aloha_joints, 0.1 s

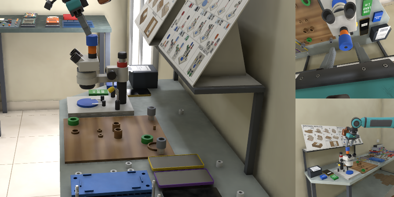R joints -29 -4 91 -20 75 50, 640 238 304, 42 -14 -90, 33 95 1, 53. Camera 51 -1216 637, 47 81 -35, 87 -49 4
[-0.505, -0.065, 1.588, -0.341, 1.309, 0.876, 0.48]

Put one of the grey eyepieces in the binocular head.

[-0.482, -0.148, 1.684, -0.427, 1.184, 0.949, 0.48]
